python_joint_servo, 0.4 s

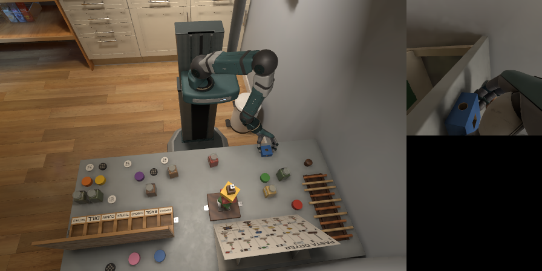R joints -49 52 133 -62 -54, 383 341 22, 67 3 -74, 2 100 5, 54, tips 15 11 125, 21 79 126, 4 80 126. Torso joints 696. Base. Camera 896 -115 1115, -50 9 -86, 11 99 3
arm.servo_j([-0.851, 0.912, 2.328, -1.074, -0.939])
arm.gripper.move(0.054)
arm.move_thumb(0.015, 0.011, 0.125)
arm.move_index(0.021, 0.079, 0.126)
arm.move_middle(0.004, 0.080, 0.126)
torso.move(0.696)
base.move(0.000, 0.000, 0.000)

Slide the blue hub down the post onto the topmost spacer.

arm.servo_j([-0.839, 0.847, 2.300, -0.873, -0.760])
arm.gripper.move(0.039)
arm.move_thumb(0.015, 0.015, 0.125)
arm.move_index(0.021, 0.077, 0.126)
arm.move_middle(0.004, 0.078, 0.126)
